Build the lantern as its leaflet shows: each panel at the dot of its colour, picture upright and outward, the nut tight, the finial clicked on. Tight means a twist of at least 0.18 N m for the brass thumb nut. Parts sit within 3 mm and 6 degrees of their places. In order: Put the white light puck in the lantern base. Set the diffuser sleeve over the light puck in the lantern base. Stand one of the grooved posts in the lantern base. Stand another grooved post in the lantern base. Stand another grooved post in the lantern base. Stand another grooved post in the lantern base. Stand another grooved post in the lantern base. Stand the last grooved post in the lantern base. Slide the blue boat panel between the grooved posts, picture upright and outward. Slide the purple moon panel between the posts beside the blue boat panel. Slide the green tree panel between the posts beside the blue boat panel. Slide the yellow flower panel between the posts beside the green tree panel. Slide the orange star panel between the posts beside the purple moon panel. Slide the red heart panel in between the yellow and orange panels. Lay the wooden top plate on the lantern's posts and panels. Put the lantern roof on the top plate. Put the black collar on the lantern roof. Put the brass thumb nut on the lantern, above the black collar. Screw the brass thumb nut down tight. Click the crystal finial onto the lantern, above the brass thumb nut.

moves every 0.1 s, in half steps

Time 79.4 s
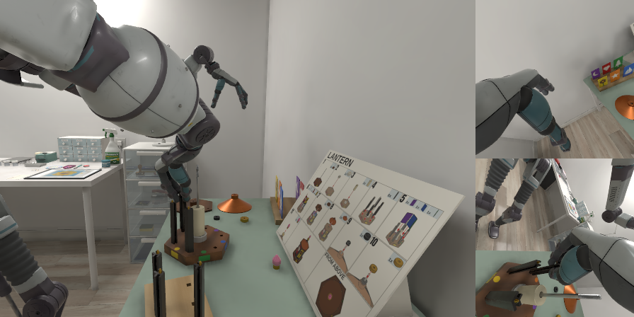C511 R462560421519593532421495561004t521546653i534570654m510570655e434468297 L489494558499600501400500493119t521514652i530370654m506370654e371502576

R499512501
R501508501
hold
R500500500
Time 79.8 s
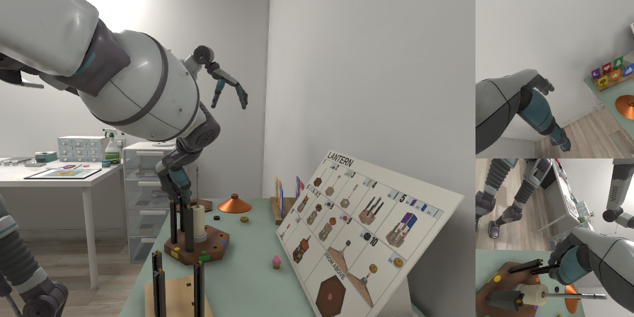C511 R462561421519593532421495561004t521546653i534570654m510570655e435469298 L489495559499600501400499493119t521514652i530370654m506370654e371502576

hold
R499502499
R500508500
R500514500t501511496i499495498m499494497
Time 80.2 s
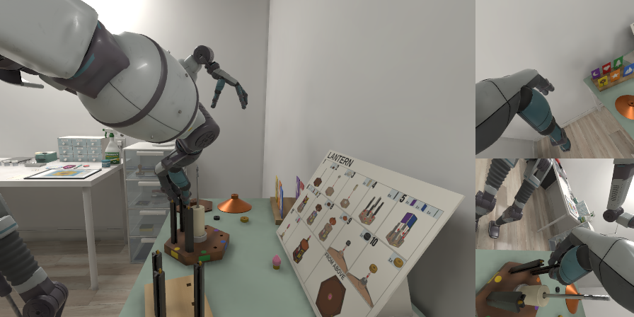C511 R462563421519593532421495561004t521546653i534570654m510570655e434469298 L489495559499600501400499493119t521514652i530370654m506370654e371502576

Rt500504499i500498499m500498499
Rt500499500i500501500m500501500
R500504500
Rt500499500i500501500m500501500
Ri500501500m500501500
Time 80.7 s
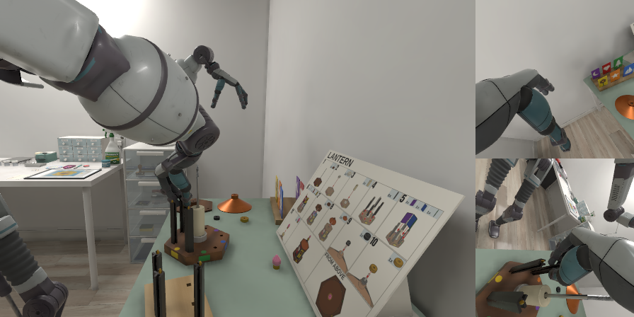C511 R462563421519593532421495561007t521544653i534571654m510572655e435470298 L489495558499600501400499493119t521514652i530370654m506370654e371502576

Rt500497500i500503500m500503500
Rt501495500i500505500m500506500
hold
Rt501498500m500502500
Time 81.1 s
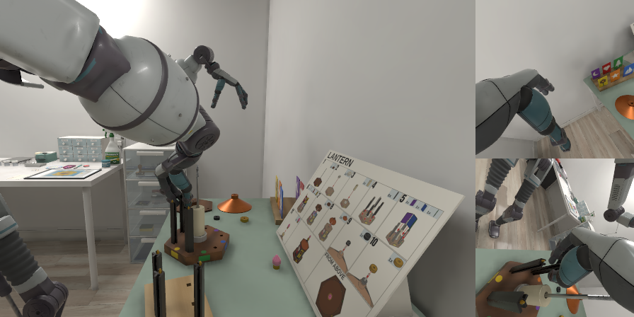C511 R462563421519593531421495561015t521540653i534575654m510576655e435470298 L489495558499600501400499493119t521514652i530370654m506370654e371502576

R500496500
R500476500e499480496
R500452497500502500500e496468490
R500434489501510499500e485458473
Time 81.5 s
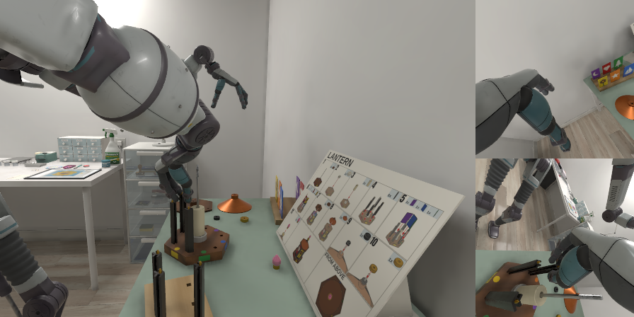C511 R462558421519593532421496561018t522539653i534576654m510577655e434466297 L489494559500600501400500493119t521514652i530370654m506370654e371502576

R497438477500518500500e473460459
R500450466501528499500e462464450
R502470459501534499500e455468446
R500486455501538499500
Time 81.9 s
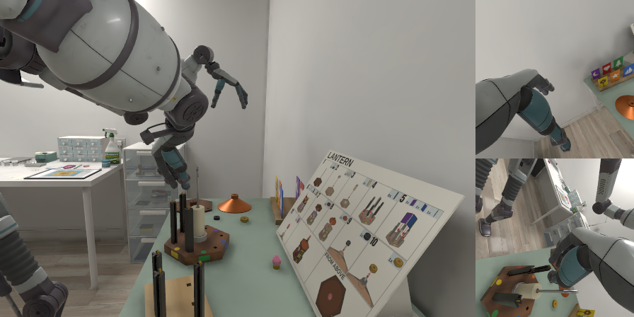C511 R462548415526593528434496575018t522539653i534576654m510577655e427459288 L489494559500600500400500493119t521514652i530370654m506370654e371502576

R500492455501538499500
R502494456500538497500
R500496455500538497500e458468460
R500496455500538497500e461464466
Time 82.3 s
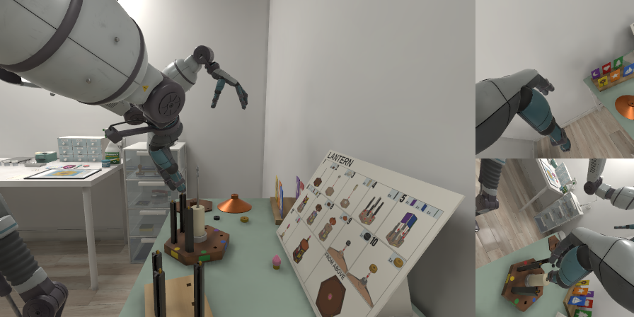C511 R463547405534592519457497590018t522539653i534576654m510577655e418453278 L489495558499600501400500493119t521514652i530370654m506370654e371502576

R500500455500538497500
R502500456500538497500e455498463
R502500456500538497500e449518460
R502502456500538497500
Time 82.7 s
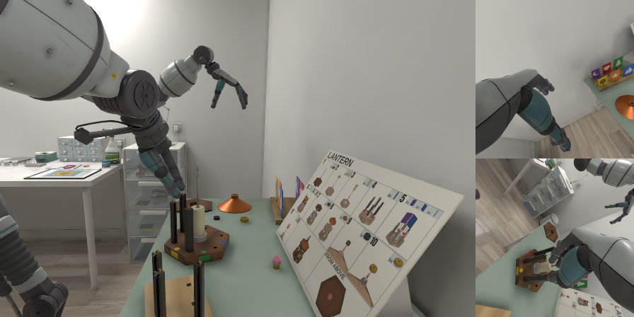C511 R463547395539592509484498599018t522539653i534577654m510577655e408452271 L489495559499600500400499493119t521514652i530370654m506370654e371502576

R503498455500538497500
R503502455500538497500
R503500458500538497500
R503500458499538499500
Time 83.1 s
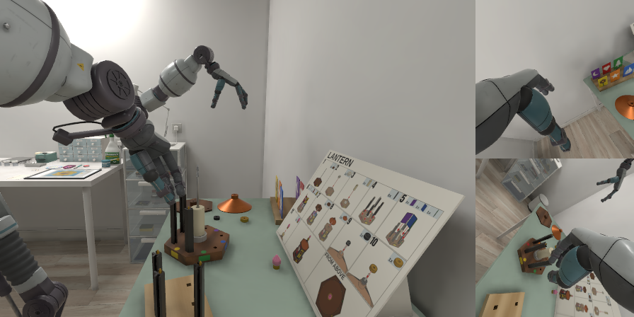C511 R463547385541591497511498599018t522539653i534577654m510577655e398458264 L489495558499600501400500493119t521514652i530370654m506370654e371502576

R505500456499540499500
R505500456500540497500
R503502458499538496500e475510486
R502502456497538497500
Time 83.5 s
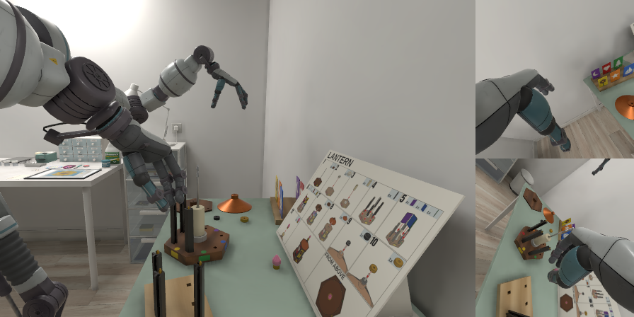C511 R464547376539591485538499592018t522539653i534577654m510577655e391462261 L489495558499600501400499493119t521514652i530370654m506370654e371502576

R505500456497538497500
R505500456499538499500
R505500456499538499500
R503502458499538499500
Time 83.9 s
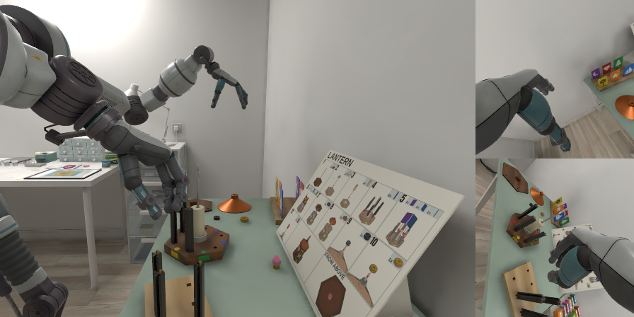C511 R465547367535590475559499580018t522539653i534577654m510577655e388463259 L489495559499600501400499493119t521514652i530370654m506370654e371502576

R506502458496538499500
R506502458496538499500
R506502458497538500500
R505504459497538500500e511498503
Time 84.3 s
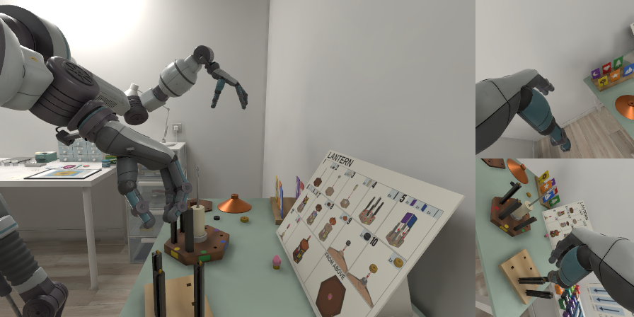C511 R465547356526589464581500558018t522539653i534577654m510577655e387465259 L489495559499600501400499493119t521514652i530370654m506370654e371502576

R503510460497536500500
R503522472497526500500
R503532483497516500500
R501524493
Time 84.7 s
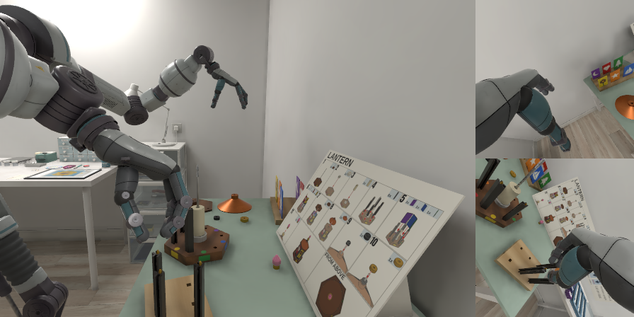C511 R466551349518589458591501541018t522539653i534577654m510577655e390466260 L489495558499600501400499493119t521514652i530370654m506370654e371502576

R500510497
hold
hold
R500524503
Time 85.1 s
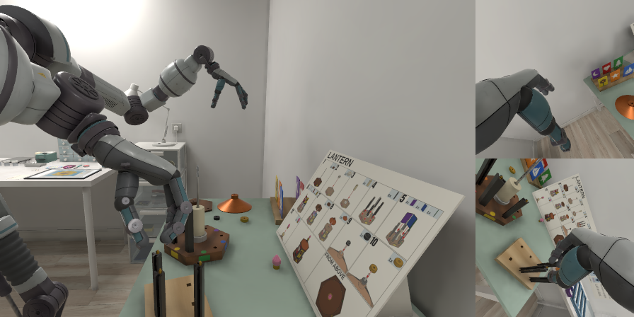C511 R466553349518589457591501540018t522539653i534577654m510577655e390467261 L489495558499600501400499493119t521514652i530370654m506370654e371502576

R500548503500500503500
R499558501
R501548499500500500500
R500530500
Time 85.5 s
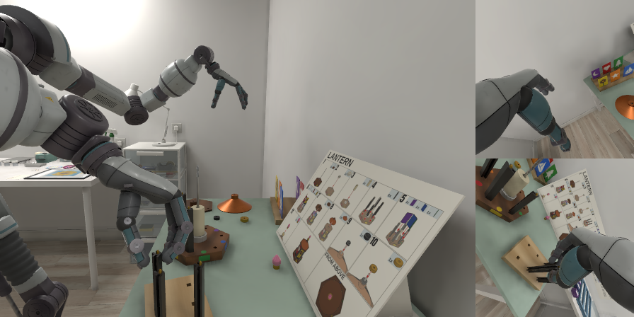C511 R466563349517589457591502540018t522539653i534577654m510577655e393471262 L489495558499600501400499493119t521514652i530370654m506370654e371502576

hold
hold
Rt500502500i500499500m500498500
Rt500505500i500496500m500494500
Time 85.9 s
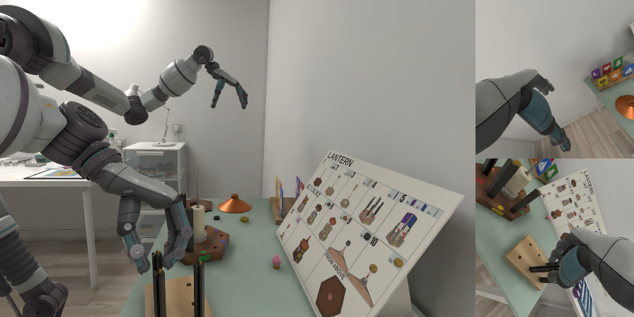C511 R465564349517589457591502540017t522539653i534576654m510577655e393472263 L489495558499600501400499493119t521514652i530370654m506370654e371502576

hold
R500500500t500504500i500496500m499494499
Rt500504500i500496500m499494499
Rt500499500i500496500m500499500
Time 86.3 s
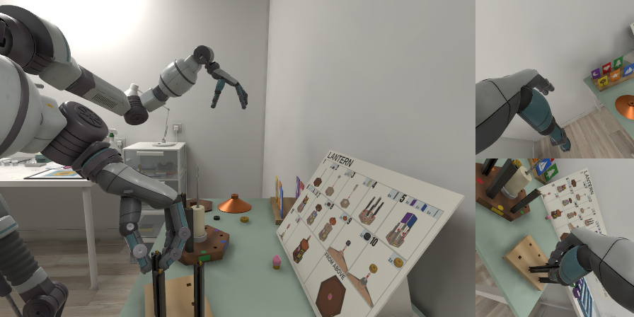C511 R466564349517589457591502540008t522543653i534572654m509571655e393472263 L489495558499600501400499493119t521514652i530370654m506370654e371502576

Ri500495500
Rt500506499i499499500m500498499
Rt501513496i499498498m499494497
Rt502519494i498495497m499492496
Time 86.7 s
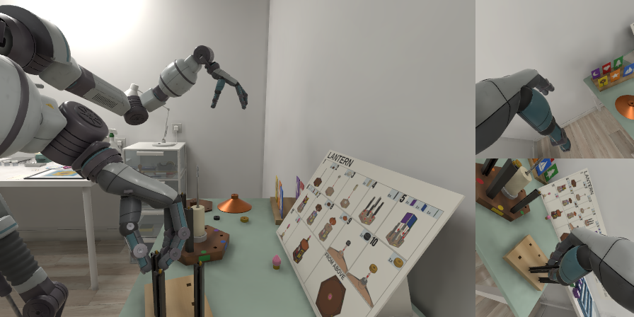C511 R466564349517589457591502540006t522544653i534570655m509570655e393472263 L489495559499600501400499493119t521514652i530370654m506370654e371502576

Ri498493497m499491496
Rt501515495
hold
hold
